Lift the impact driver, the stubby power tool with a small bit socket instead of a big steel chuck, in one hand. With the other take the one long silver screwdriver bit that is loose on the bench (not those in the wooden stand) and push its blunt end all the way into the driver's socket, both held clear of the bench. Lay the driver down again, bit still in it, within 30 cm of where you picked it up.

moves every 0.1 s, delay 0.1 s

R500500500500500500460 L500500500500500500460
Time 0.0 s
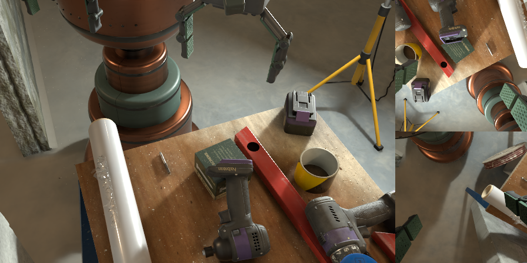C548 R438616427500600500592500460138e352562437 L519606381500600500408500539138e590557432

R505501496500505500460 L500500497500499500460
R514502490500513500460 L502501492501498500460
R524505482500524500460 L503503487501496500462
R531508476500533500460 L505507482501494500500
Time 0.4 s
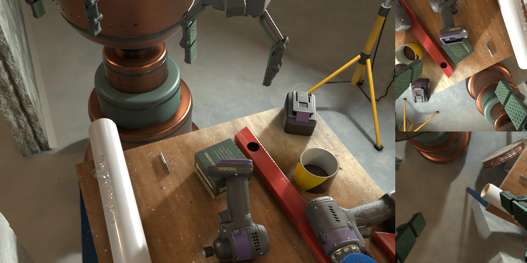C548 R441617425500600500587501450120e356562435 L519606379500600501407500538117e589555432

R535512474500539500460 L505510480501492501500
R535514474500543500460 L505513480501492501500
R533517476499544500460 L505514481502492501500
R532518476499545499460 L505516481502492501500
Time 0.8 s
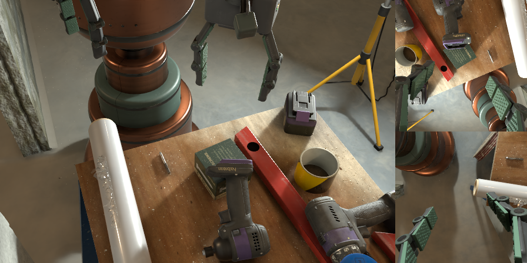C548 R452621416499600501557501418083e367563431 L521610373499600503405498530095e588550431

R531520477499544499460 L504517481502492501500
R530521477499544499466 L504518482501492501500
R529522478499544500500 L503519483501492500500
R528523479499545500500 L503519484501492500500
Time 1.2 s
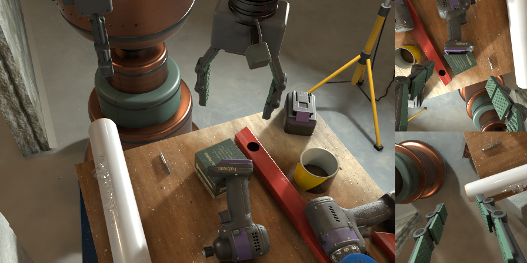C548 R461627409500600501513501401047e377565429 L522616367498600505402497521095e587557427

R528523479499545500500 L503521484501492500500
R527525480499545499500 L503522484502492501500
R527526480499545499500 L504523484501492501500
R527527480499545499500 L504524485502492501500
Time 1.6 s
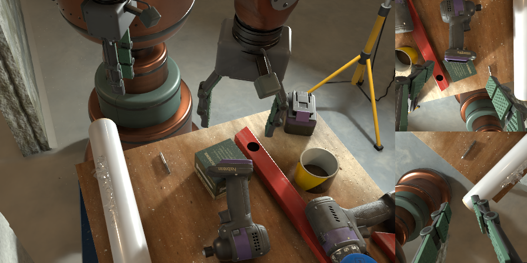C548 R470635402500600501464500407040e387569427 L523623362497600507401496513095e586564423

R527529480500544500500 L503525485501492501500
R527531480500544500500 L503527485501492501500
R528534479499544500500 L503530485501492501500
R528538479499545500500 L503534485501492501500
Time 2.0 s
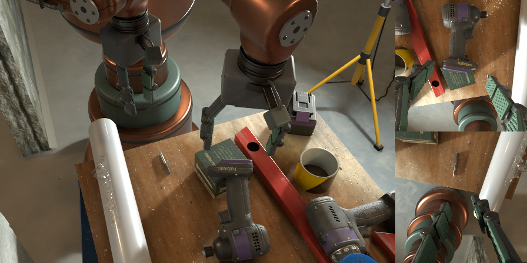C548 R479645396500600501425501434040e398574427 L524631357495599509400495504095e584571421

R525538481499537500500 L502534487501493501500
R521536484499525499500 L501533490
R515526489499513499500 L500524494
R508515494 L500514497
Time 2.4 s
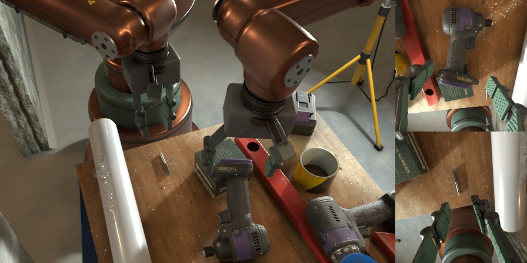C548 R486656390500600501408500462040e409580429 L525641353493599510400494498095e583578419

R503506498
hold
hold
hold
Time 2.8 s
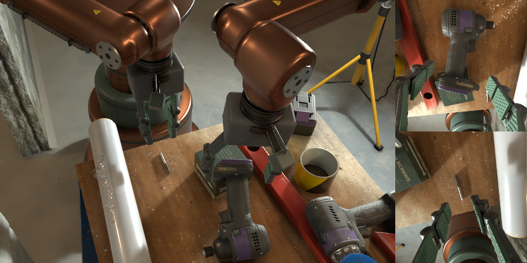C548 R487658389500600500407500463040e410581429 L525643353493599509400494498095e583579419

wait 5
R500507500500500500482 L501507501500499500473
R501516500 L502517501500499499500
R502527501 L503530501
R502534501 L504538501500499499500
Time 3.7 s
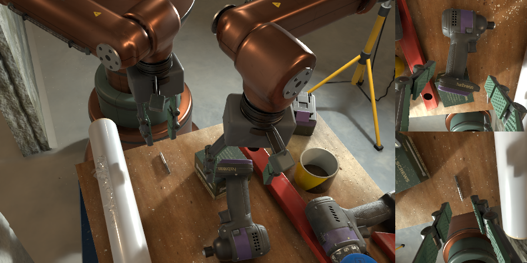C548 R487661389501600500407501463029e411583430 L526647353494599509400494497079e583580419

R501536501 L503540501500499499500
R501535500 L502538503
R501529501 L501531502
R500523500 L500525502
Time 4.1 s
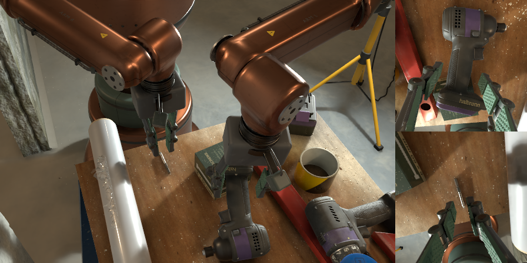C548 R488672389500600500407500463022e413589432 L526659353495599510400495496068e582586420

R500517501 L499518502
R500512500 L499512501
L499507501
hold
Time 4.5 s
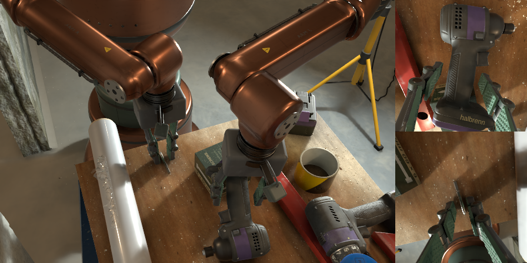C548 R488677390500600500407500463022e414591432 L526664354495599509400495496068e582589420

hold
hold
hold
hold
R499503500500500500478 L500499500500500500460
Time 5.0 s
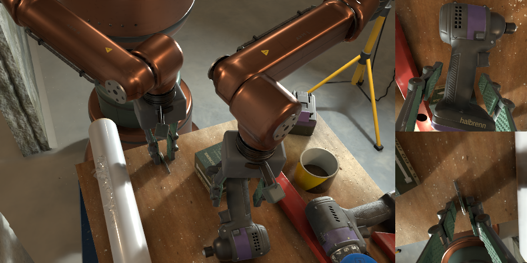C548 R488677390500600500407500463022e415591432 L526664354495599509400495496068e582589420

L500499500500500500460
L500500500500500500460
L500500500500500500460
L500500500500500500460
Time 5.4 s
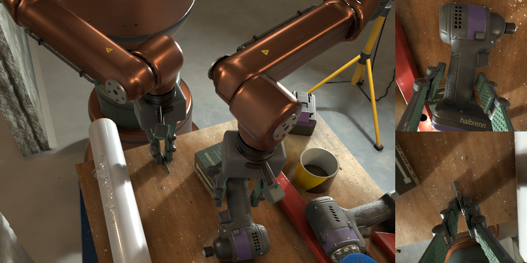C548 R488677389500600500407500463005e415591432 L526664354495599509400495496049e582589420

L500499500500500500460
L499499500500500500490
L499499500500500500490
L499499501500500500490
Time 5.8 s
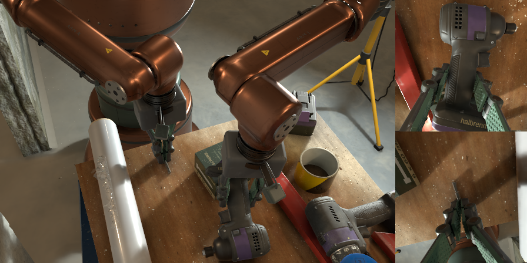C548 R488677390500600500407500463004e415591432 L526665354495599509400495496042e582589420

hold
hold
hold
R499493500e497501500 L499491501
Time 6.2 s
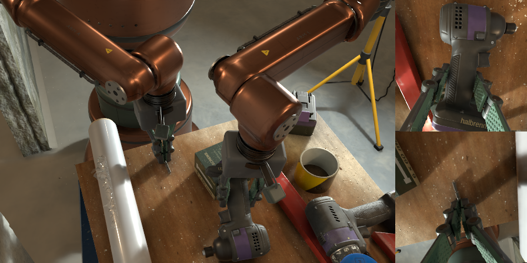C548 R488677390500600500407500463004e415591432 L526665354495599509400495496042e582589420

R498482500 L499481500
R495464498498499499500 L498463499499502500500
R491448497496497497500 L495445497498504499500
R483440494492494495500 L491433497496513498500
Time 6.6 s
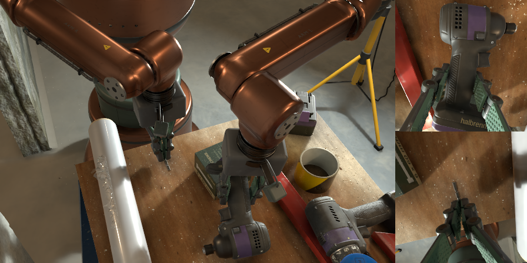C548 R487671389500600499407500463004e410588431 L526659354495599510400495497042e582585419

R477441490489492492500 L487432497495523497500
R472450487487490490500 L484439496494531496500
R471460485486489489500 L483450496493536496500
R471470484486488489500 L483461497493538496500
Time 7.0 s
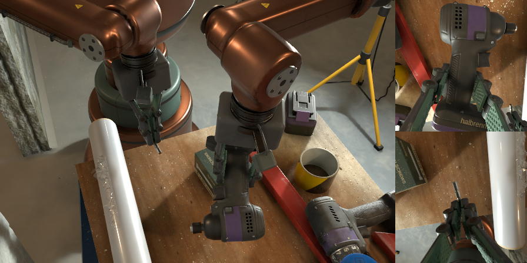C548 R480654386509599487411503455004e392579428 L522640352500600507402498521042e580578416

R473477482487489489500 L482468497493538497500
R476481480487489488500 L482474498492538498500
R479484477488489488500 L480479499492538499500
R484486473488489488500 L480483502492539500500
